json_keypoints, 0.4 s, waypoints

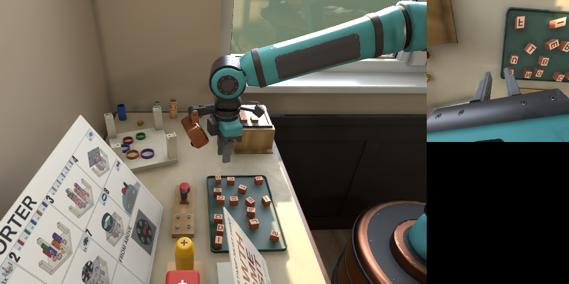R 785 -79 77, -1 -1 -100, -28 96 0, 27. Camera 871 588 572, -7 -82 -56, -100 6 3
{"arm": {"points": [785.8, -78.1, 196.8, 791.3, -101.2, 76.9, 778.3, -56.3, 76.7]}}

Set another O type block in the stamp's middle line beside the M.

{"arm": {"points": [805.1, -46.6, 165.9, 806.1, -69.3, 45.8, 804.4, -22.6, 46.0]}}
